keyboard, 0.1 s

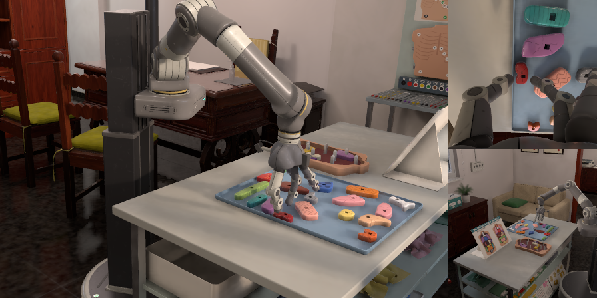R 188 571 1296, 0 100 0, 63 0 78, 33, tips 0 -30 176, 30 125 157, 0 27 178, -30 125 157. Base. Camera 1450, 1 31 95, 100 -4 0

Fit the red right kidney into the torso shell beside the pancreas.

> d1 f2 w1
